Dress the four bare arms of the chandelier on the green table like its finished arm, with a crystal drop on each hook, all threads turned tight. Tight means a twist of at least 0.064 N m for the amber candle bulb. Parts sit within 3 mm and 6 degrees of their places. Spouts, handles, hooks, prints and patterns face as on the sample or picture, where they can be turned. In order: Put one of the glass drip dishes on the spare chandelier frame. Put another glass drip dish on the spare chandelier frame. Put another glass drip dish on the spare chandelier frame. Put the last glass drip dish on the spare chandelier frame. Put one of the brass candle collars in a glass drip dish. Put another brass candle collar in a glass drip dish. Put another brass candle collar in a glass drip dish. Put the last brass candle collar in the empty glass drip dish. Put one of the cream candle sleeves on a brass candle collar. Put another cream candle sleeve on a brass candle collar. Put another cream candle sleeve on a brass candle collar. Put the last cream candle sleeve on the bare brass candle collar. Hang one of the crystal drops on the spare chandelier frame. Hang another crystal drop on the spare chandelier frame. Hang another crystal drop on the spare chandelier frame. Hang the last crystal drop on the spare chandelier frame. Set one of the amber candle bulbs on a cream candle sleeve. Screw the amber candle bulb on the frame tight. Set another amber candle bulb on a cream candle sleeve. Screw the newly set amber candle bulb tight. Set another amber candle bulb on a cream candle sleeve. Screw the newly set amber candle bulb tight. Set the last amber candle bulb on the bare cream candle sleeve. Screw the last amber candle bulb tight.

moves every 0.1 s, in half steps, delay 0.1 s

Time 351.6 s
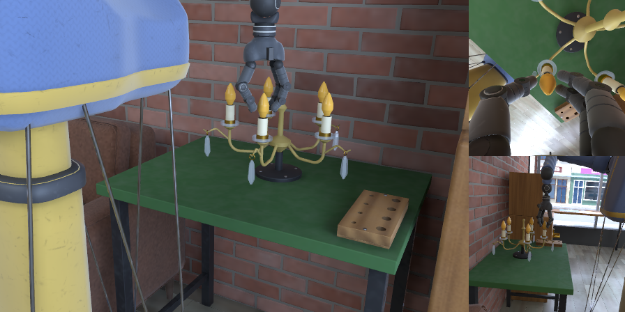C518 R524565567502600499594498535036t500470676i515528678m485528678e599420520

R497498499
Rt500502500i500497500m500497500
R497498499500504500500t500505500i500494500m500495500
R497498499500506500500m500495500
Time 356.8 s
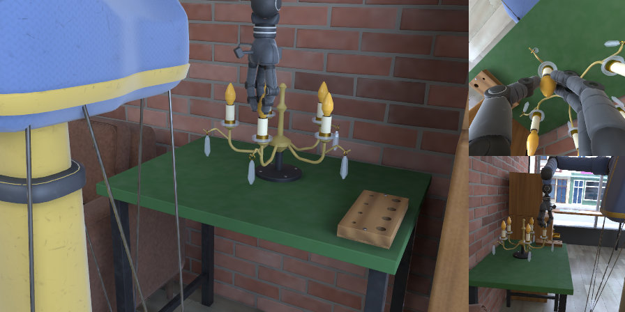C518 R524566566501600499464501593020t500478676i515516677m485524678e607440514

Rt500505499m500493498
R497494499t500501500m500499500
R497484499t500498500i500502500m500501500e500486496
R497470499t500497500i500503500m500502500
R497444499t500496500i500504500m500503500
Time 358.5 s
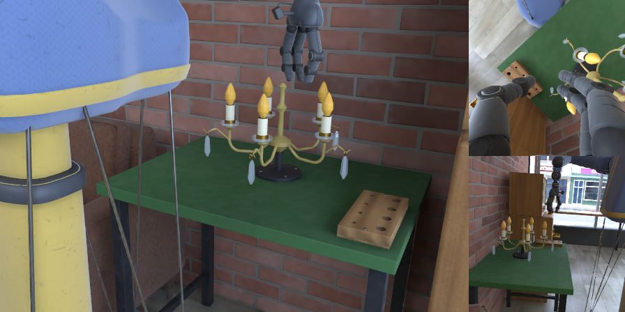C518 R546541538500600500465500594042t500467676i515531678m485532678e618421469

R504516491e506516483
R497510499
R496502500500500500500
hold
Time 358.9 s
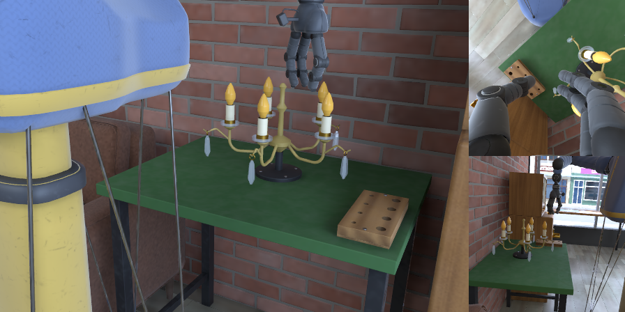C518 R548544536501600500465500594042t500467676i515531678m485532678e619423465

hold
hold
hold
hold
hold
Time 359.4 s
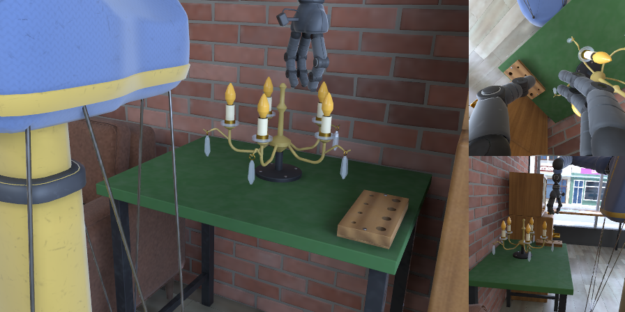C518 R548544536500600500465500594042t500467676i515531678m485532678e619423465

hold
hold
hold
hold
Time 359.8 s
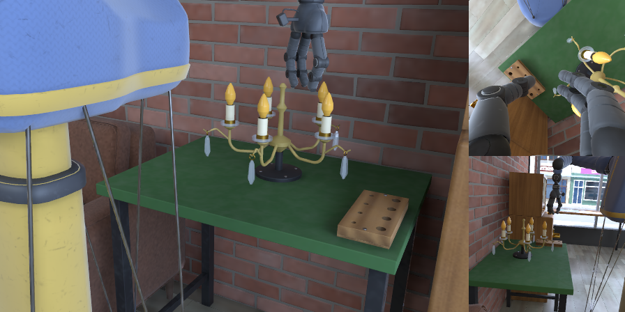C518 R548544536500600500465500594042t500467676i515531678m485532678e619423465

hold
hold
hold
hold
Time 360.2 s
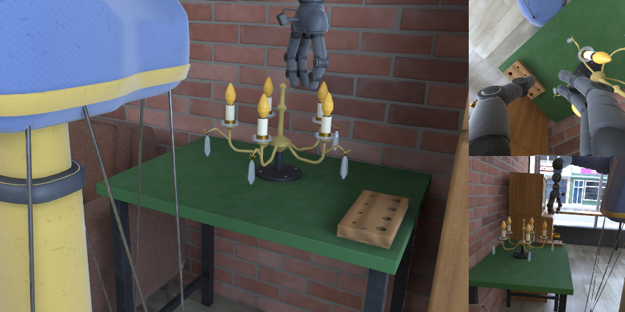C518 R548544536500600500465500594042t500467676i515531678m485532678e619423465

done
